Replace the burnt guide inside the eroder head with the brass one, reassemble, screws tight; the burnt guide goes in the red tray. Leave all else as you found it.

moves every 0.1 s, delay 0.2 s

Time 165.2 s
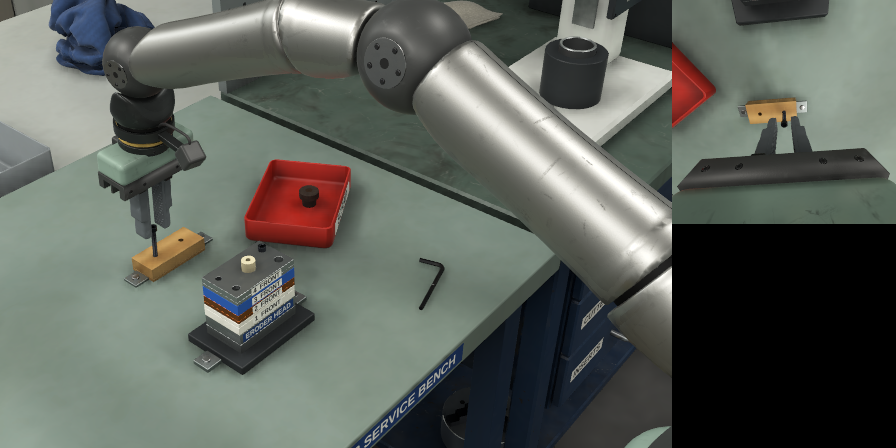C535 R443672486495600505435501424016e517588432

R500500500
hold
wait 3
R500492499
R501483498500499500500
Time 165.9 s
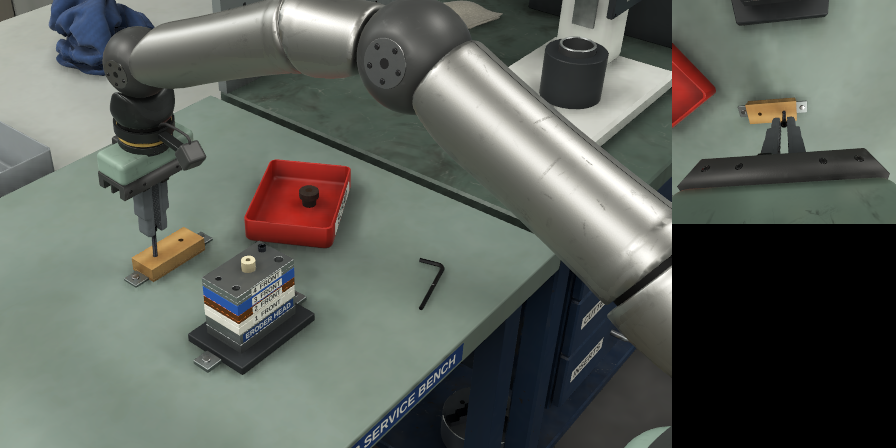C535 R443672486495600505435501424009e517588432

R503479496500492499500
R506478493500481499500
R510478487500467498500
R513478483501455497500
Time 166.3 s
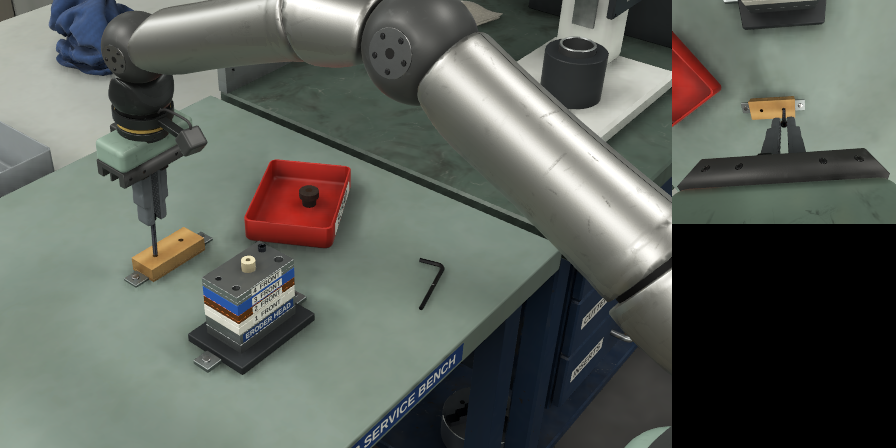C535 R444666485495600505440501420009e518585431

R513479481501450497500
R514480481500449497500
R514479480500449497500
R514479480500448497500e521483501
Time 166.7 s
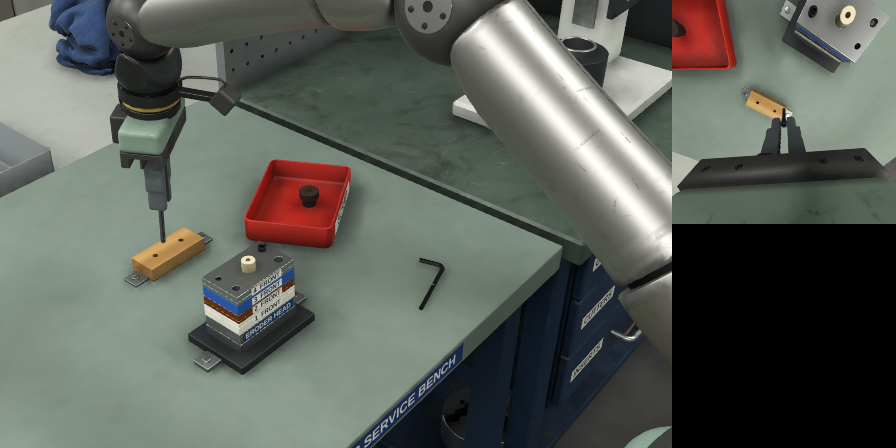C535 R448656478496600503498503400009e525575430

R514479480500448497500
R514480481499448498500
R514483480499448499500
R515487480499449499500
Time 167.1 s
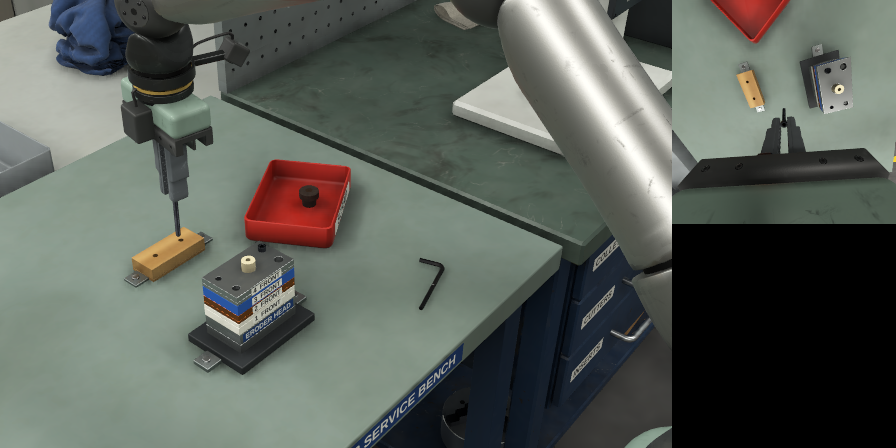C535 R455647469499600502570502429009e535567430

R515493479499449499500
R514497479499448500500
R514499480500450500500e521494504
R514500481500455500500
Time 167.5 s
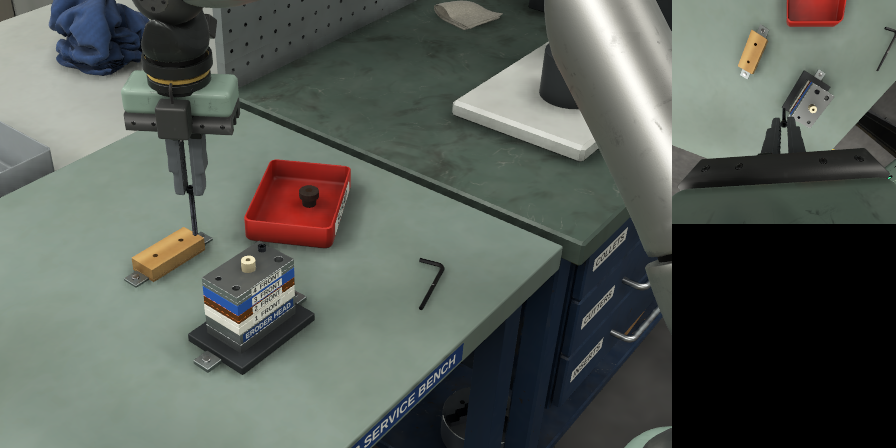C535 R461641460500600500600500500009e544561429

R510505486500469500500
R505509492499482500500
R501507497499492500500
R501502500
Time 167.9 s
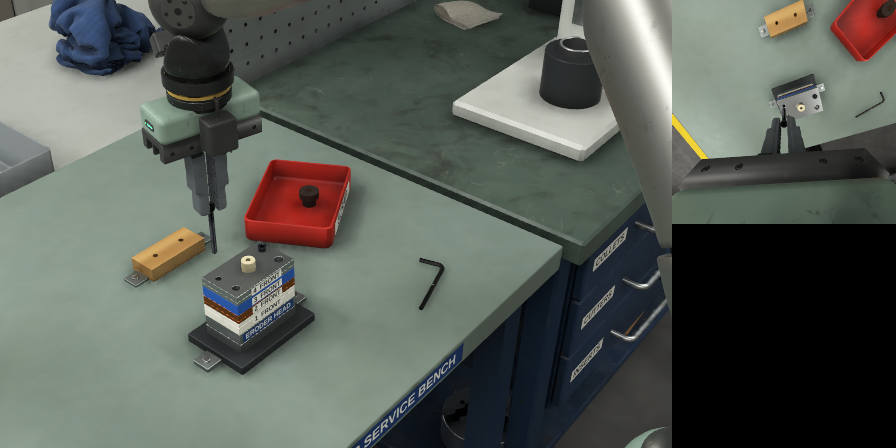C535 R467642452500600500580500560009e551558431

hold
hold
hold
hold
